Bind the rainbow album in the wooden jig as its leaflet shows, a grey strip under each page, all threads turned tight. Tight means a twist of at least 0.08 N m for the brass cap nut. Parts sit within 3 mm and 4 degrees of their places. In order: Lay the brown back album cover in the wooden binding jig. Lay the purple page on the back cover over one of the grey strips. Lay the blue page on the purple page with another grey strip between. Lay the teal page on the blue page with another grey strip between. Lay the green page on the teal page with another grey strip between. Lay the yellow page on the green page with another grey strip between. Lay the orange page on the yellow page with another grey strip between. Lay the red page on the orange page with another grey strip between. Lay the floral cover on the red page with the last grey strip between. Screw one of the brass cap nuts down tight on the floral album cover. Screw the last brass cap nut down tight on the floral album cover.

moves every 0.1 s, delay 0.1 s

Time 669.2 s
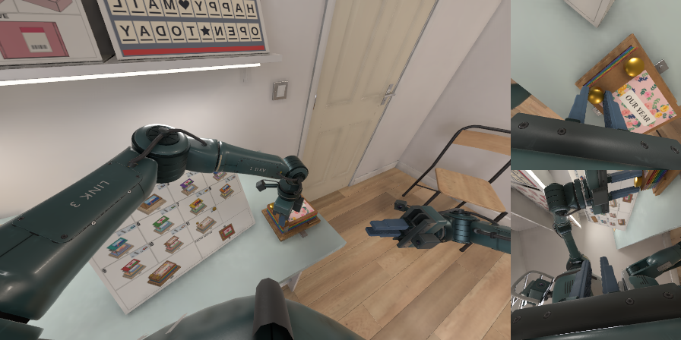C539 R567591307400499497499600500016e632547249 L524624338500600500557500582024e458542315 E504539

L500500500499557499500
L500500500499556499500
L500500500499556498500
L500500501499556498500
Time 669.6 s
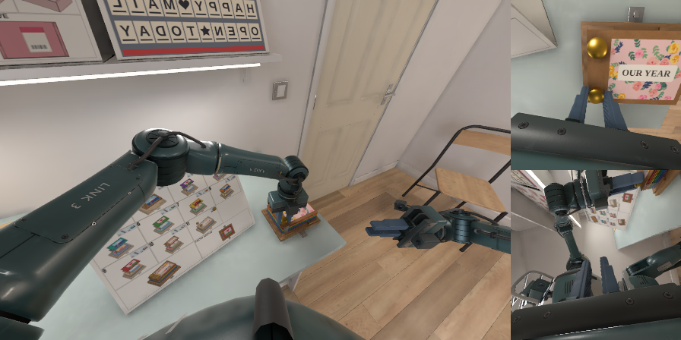C539 R567591307400499497499600500016e632547249 L524624338500600500599500513024e457544315 E504539

L500500500500556499500e500498500
L500500500500557499500
L500500500499557498500
L500500500499556498500
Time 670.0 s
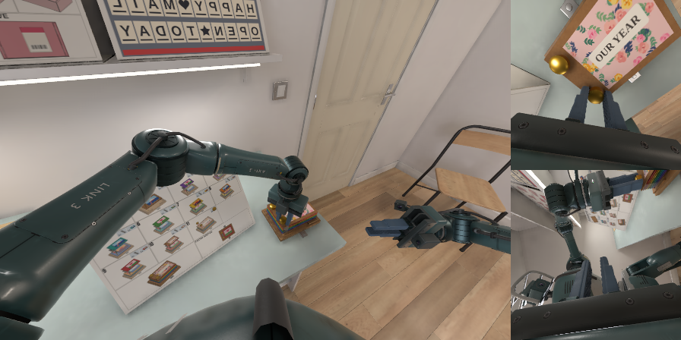C539 R567591307400499497499600500016e632547249 L524624338500600500569500428024e456545315 E504539

L500500500499556498500
L500500500499557499500
L500500500499556499500
L500500500499556499500
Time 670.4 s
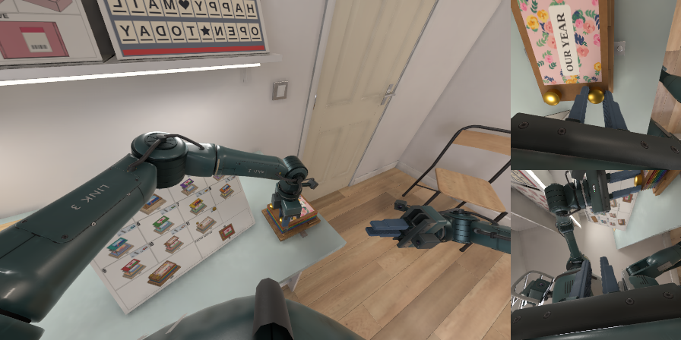C539 R567591307400499497499600500016e632547249 L524624338500600501494501400024e456546315 E504539

L500500500499557499500
L500500500499557499500
L500500500499556499500
L500500500499556499500
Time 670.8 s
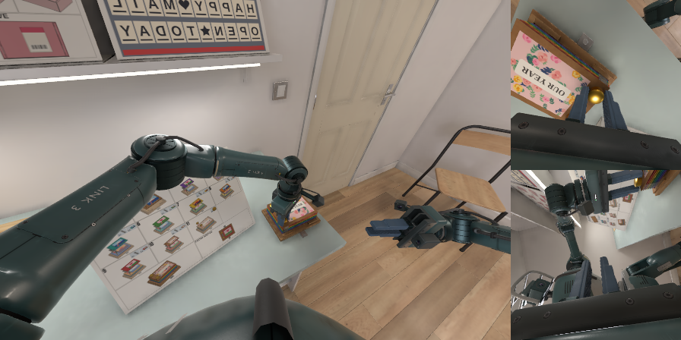C539 R567591307400499497499600500016e632547249 L524624338500600501423501437024e455547315 E504539

L501500500499556499500
L501500500499557499500
L501500500499557499500
L500500500499556499500
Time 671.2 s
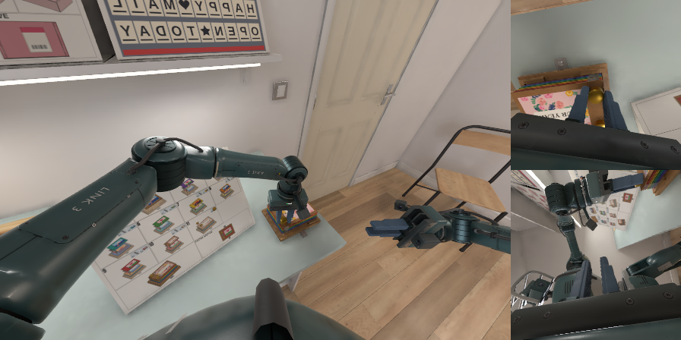C539 R567591307400499497499600500016e632547249 L524624338500600500401500514024e455548315 E504539

L500500500499556499500e501498500
L500500501500557499500
L500500501500553498500
L500500500499534499500
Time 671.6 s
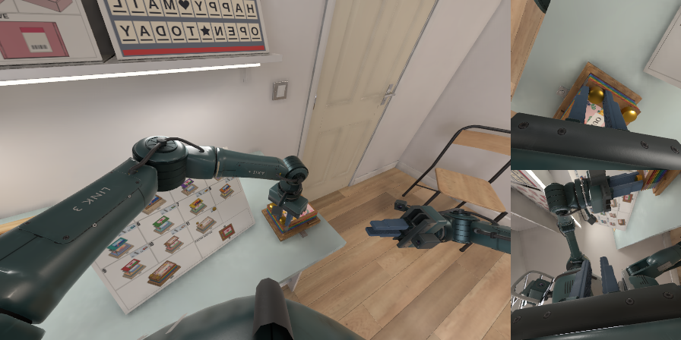C539 R567591307400499497499600500016e632547249 L524624338500600500442500581024e455548315 E504539

L500500500499513500510
L501500500500502500505
L500500500500496500500
L500500500500477500500
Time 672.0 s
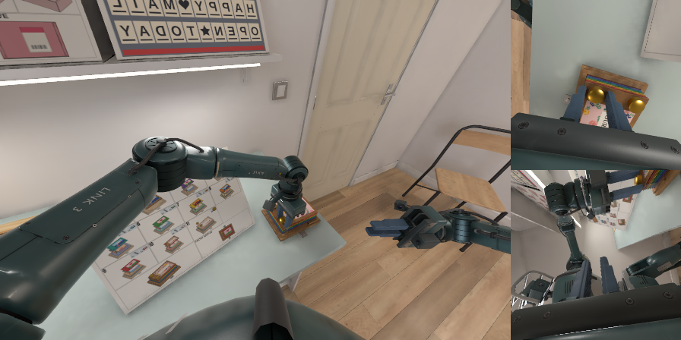C539 R567591307400499497499600500016e632547249 L524624338500600500450500587029e456548315 E504539

L500500500501456501500
L500500500501445501500
L500500500501443501500
L500500500500444501500
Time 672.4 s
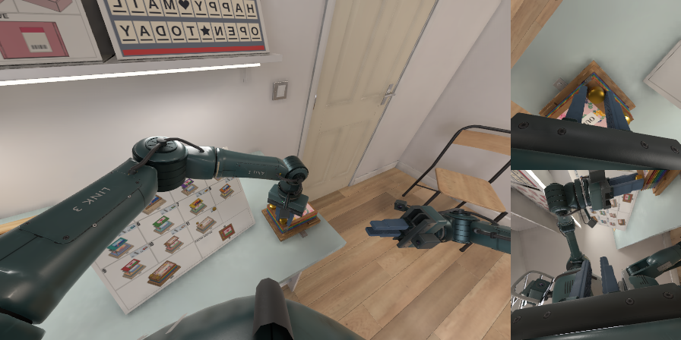C539 R567591307400499497499600500016e632547249 L524624338500600500405500531029e456548315 E504539

L500500500500444501500
L500500500501444501500
L500500500501444501500
L500500500501444501500e500496500
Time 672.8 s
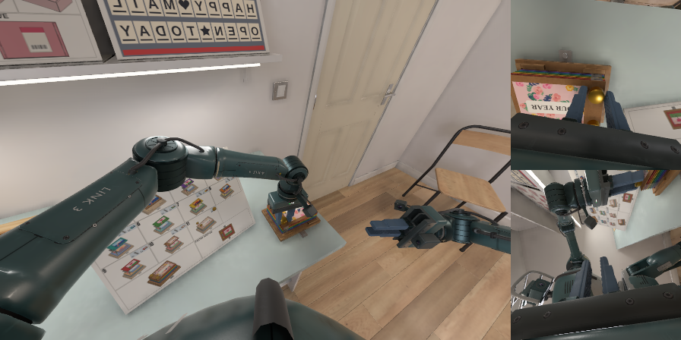C539 R567591307400499497499600500016e632547249 L524624338500600500408500461029e456548315 E504539

L500500500501443501500
L500500500501443501500
L500500500500444501500
L500500500500444501500
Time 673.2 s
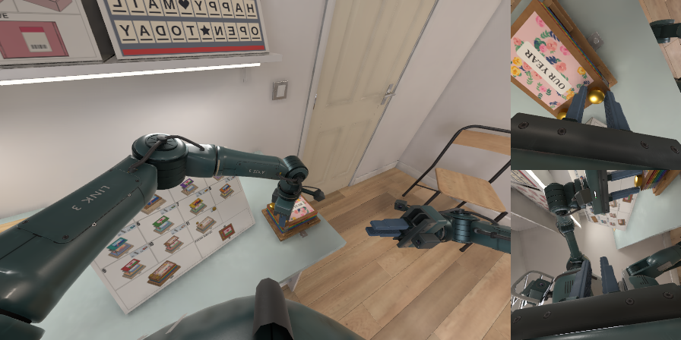C539 R567590307400499497499600500016e632547249 L524624338500600500476500403029e456546315 E504539

L500500500501444501500
L500500500501443501500
L500500500501443501500
L500500500501444501500
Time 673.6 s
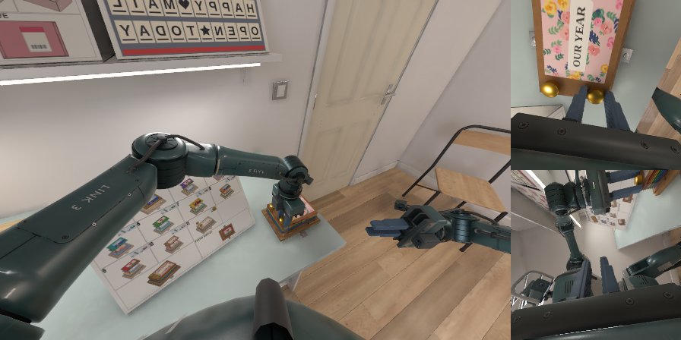C539 R567590307400499497499600500016e632547249 L524624338500600500556500417029e456546315 E504539

L500500500501444501500e502493500
L500500500500443501500
L500500500500443501500
L500500500501444501500
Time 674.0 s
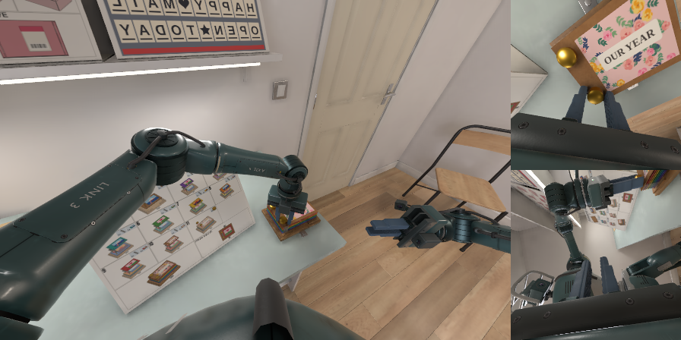C539 R567590307400499497499600500016e632547249 L524624338500600500599500485029e457543315 E504539

L500500500501444501500
L500500500500444501500
L500500500500444501500
L500500500501443502500
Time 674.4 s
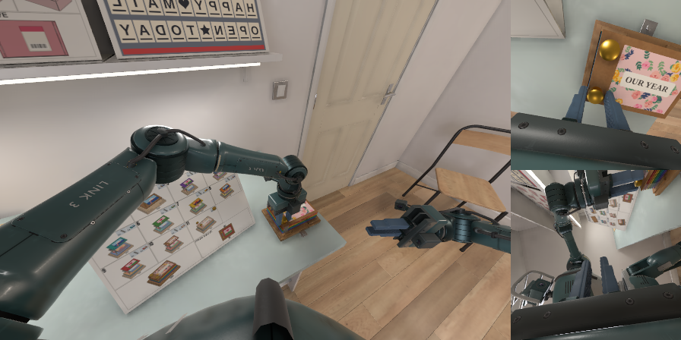C539 R567590307400499497499600500016e632547249 L524624338501600500578500562029e457542315 E504539

L500500499501443502500
L500500500500443501500
L500500500500448501500
L500500500500467501500
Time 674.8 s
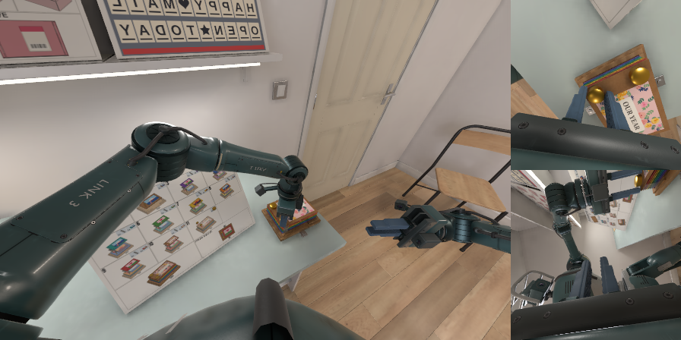C539 R567590307400499497499600500016e632547249 L524624338500600500517500599029e458541315 E504539

L500500500500487500500
hold
L500500500500500500489
L500500500
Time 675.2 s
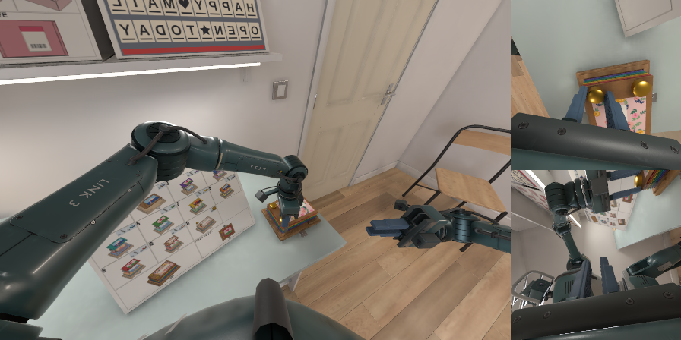C539 R567590307400499497499600500016e632547249 L524624338500600500497500600024e458541315 E504539

hold
hold
L500500500500501500492
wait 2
L500500500500523499500
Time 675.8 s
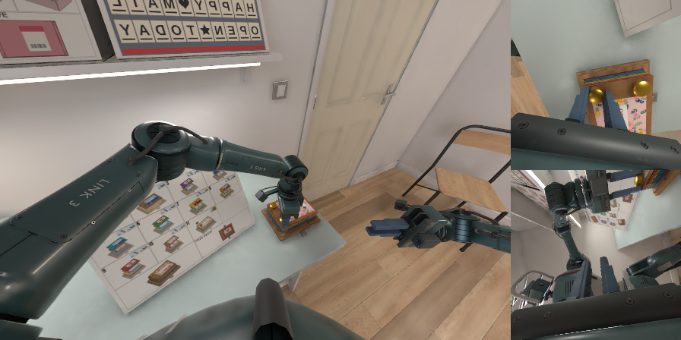C539 R567590307400499497499600500016e632547249 L524624338500600500498500600024e458541315 E504539

L500500500500546499500
L500500500500555499500
L500500500499556499500
L500500500499556499500
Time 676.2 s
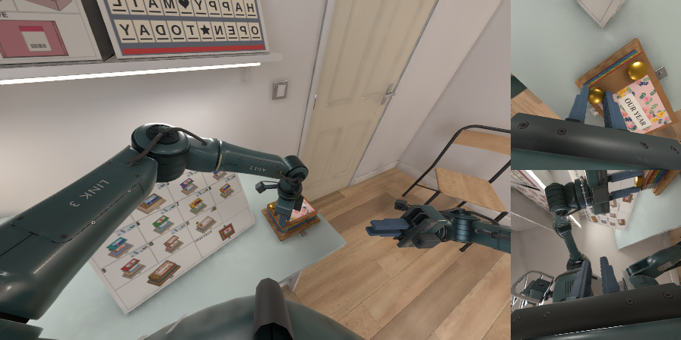C539 R567590307400499497499600500016e632547249 L524624338500600500557500582024e457542315 E504539

L500500500499556499500
L500500501499556499500
L500500501499556498500
L500500501500557498500
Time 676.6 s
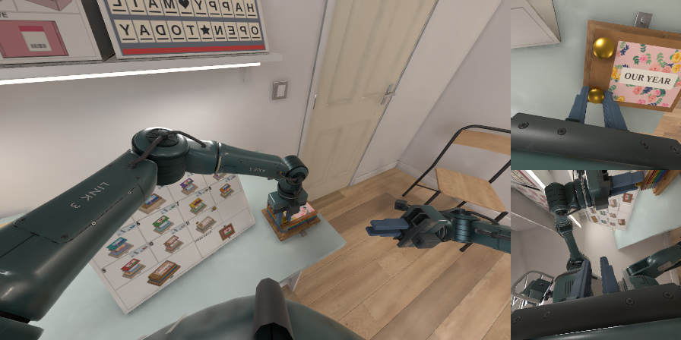C539 R567590307400499497499600500016e632547249 L524624338499600500599501514024e457544315 E504539

L501500500500557498500
L501500500499556498500
L501500500499556498500e499499500
L500500501500556499500
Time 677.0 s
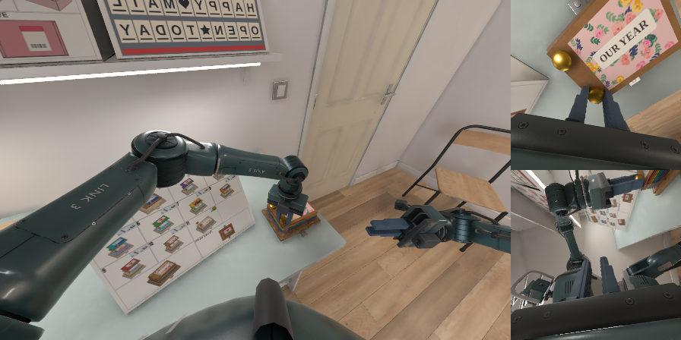C539 R567590307400499497499600500016e632547249 L524624338500600500577500436024e456545315 E504539

L501500501500557499500
L501500500499557498500
L501500500499556498500
L500500501499556499500
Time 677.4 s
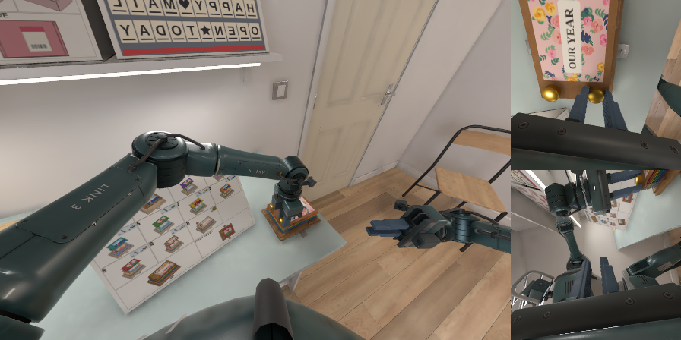C539 R567590307400499497499600500016e632547249 L524624338500600500505500400024e456546315 E504539

L500500501499557499500
L500501500499557499500
L500501500499556499500
L500500500499556499500
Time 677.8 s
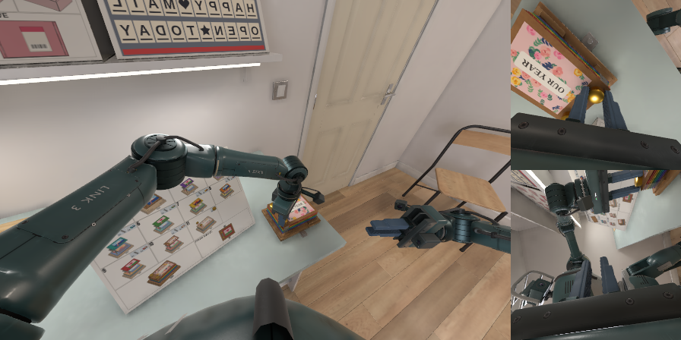C539 R567590307400499497499600500016e632547249 L524624338500600501437501422024e456547315 E504539

L500500500499556499500
L500500500499556499500
L500500500499557499500
L500500500499557499500e502499500
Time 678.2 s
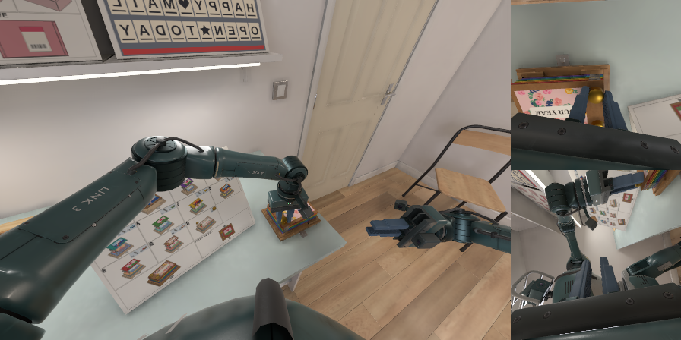C539 R567590307400499497499600500016e632547249 L524624338500600500400500503024e455548315 E504539

L500500500500557499500
L500500500500556499500
L500500500499552499500
L500500500499533499500
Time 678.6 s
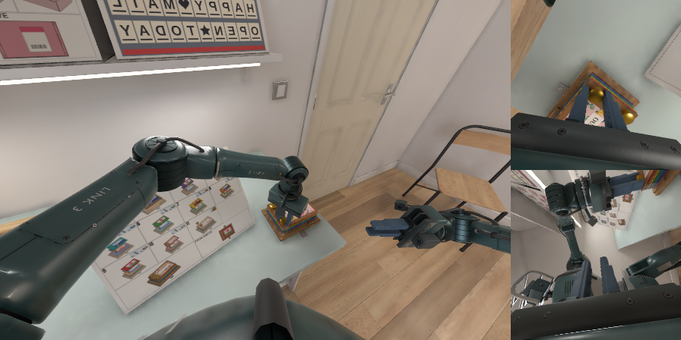C539 R567590307400499497499600500016e632547249 L524624338500600501435499576024e456548315 E504539

L500500500499513499510
L500500500500502499505
L500500500500500500500
hold
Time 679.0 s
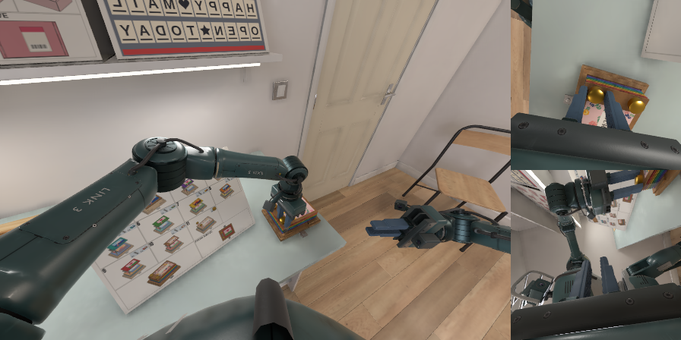C539 R567590307400499497499600500016e632547249 L524624338500600500451500587029e455548315 E504539

L500500500500496500500
L500500500500477500500
L500500500500457501500
L500500500500447501500
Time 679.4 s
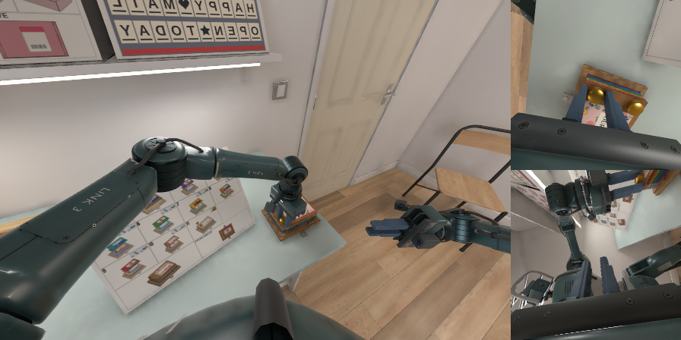C539 R567590307400499497499600500016e632547249 L524624338500600500433500574029e455548315 E504539

L500500500501446501500
L499500500501445501500
L500500500500445501500
L500500500500445501500e501496500
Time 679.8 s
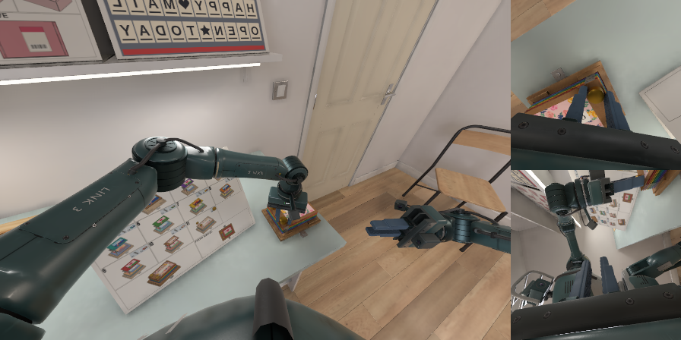C539 R567590307400499497499600500016e632547249 L524624338500600500400500504029e455548315 E504539

L500500500501446501500
L500500500501446501500
L500500500501445501500
L500500500500445501500
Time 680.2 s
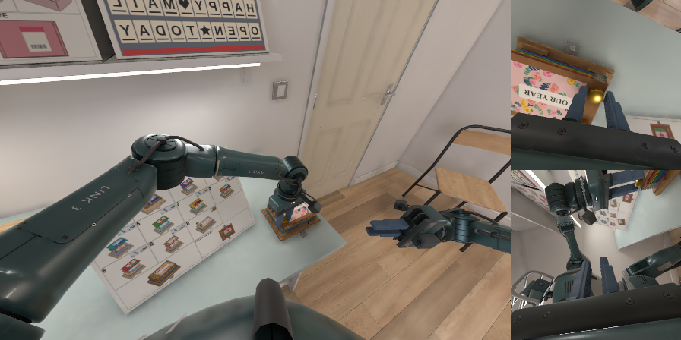C539 R567590307400499497499600500016e632547249 L524624338500600500428500431029e456546315 E504539

L500500500500445501500
L500500500501445501500
L500500500501445501500
L500500500501445501500
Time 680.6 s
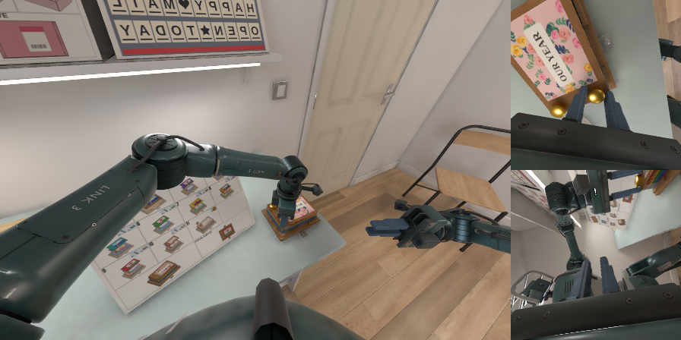C539 R567590307400499497499600500016e632547249 L524624338500600500490500400029e456546315 E504539

L500500500501445501500
L500500500501445501500
L500500500500445501500
L500500500500445501500
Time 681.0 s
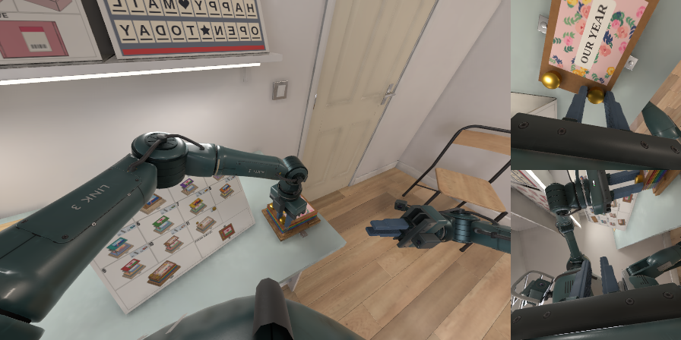C539 R567590307400499497499600500016e632547249 L524624338500600500572500431029e456545315 E504539

L500500500500449501500
L500500500501468501500e503495500
hold
L501500500500498500500
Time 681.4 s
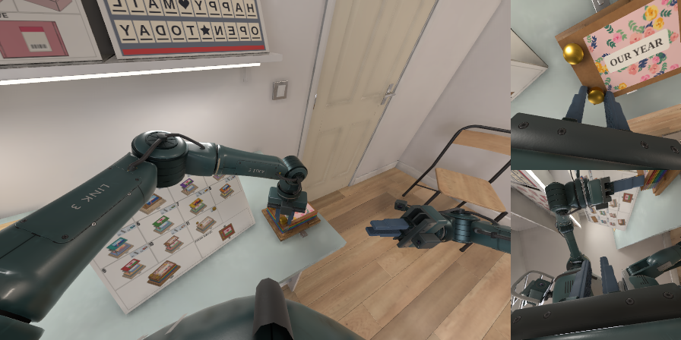C539 R567590307400499497499600500016e632547249 L524624338500600500598500483029e457544315 E504539

L500500500499500500485
hold
hold
hold
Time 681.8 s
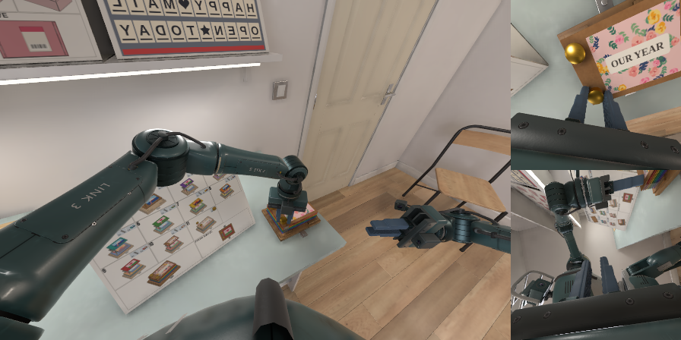C539 R567590307400499497499600500016e632547249 L524624338500600500599500483024e457544315 E504539

hold
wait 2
L500500499500521499500
L500500499500542499500
L500500499499550499500
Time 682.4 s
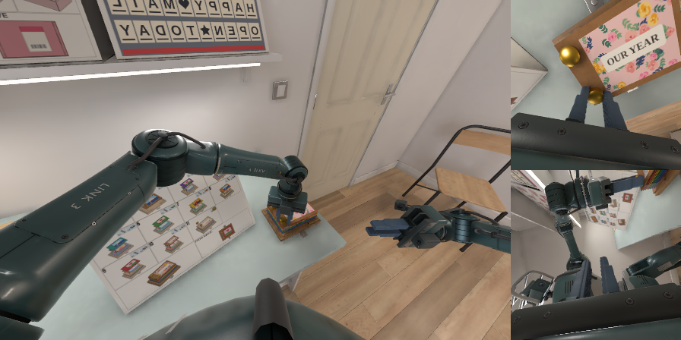C539 R567590307400499497499600500016e632547249 L524624338500600500593500463023e457544315 E504539

L500500500499551499500
L500500500499551499500
L500500500499551498500
L500500500499551498500
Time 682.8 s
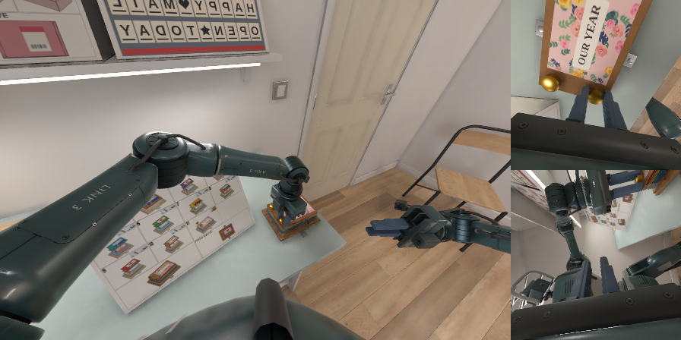C539 R567590307400499497499600500016e632547249 L524624338499600501543501410023e457545315 E504539

L500501500499552499500
L500501501499551499500
L500500501499551499500
L500500500499551499500
